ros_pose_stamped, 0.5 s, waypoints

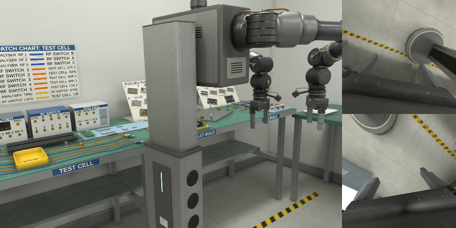R 467 -300 116, 1 0 -100, 76 65 1, 110. L 405 -69 91, 0 0 -100, -100 -1 0, 110. Base. Camera -766 -729 434, 65 73 -21, 74 -67 -4
right_pose: {position: {x: 0.4670, y: -0.2999, z: 0.1163}, orientation: {x: 0.421, y: 0.907, z: 0.002, w: 0.003}}
right_gripper: {position: 0.1100}
left_pose: {position: {x: 0.4052, y: -0.0687, z: 0.0910}, orientation: {x: -0.709, y: 0.705, z: -0.001, w: 0.001}}
left_gripper: {position: 0.1100}
base: {forward: 0.0000, left: 0.0000, turn_left: 0.000}

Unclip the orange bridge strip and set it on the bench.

right_pose: {position: {x: 0.4679, y: -0.2999, z: 0.1157}, orientation: {x: 0.421, y: 0.907, z: 0.002, w: 0.003}}
left_pose: {position: {x: 0.4059, y: -0.0686, z: 0.0906}, orientation: {x: -0.709, y: 0.705, z: -0.001, w: 0.000}}
base: {forward: 0.1364, left: -0.0001, turn_left: -0.001}
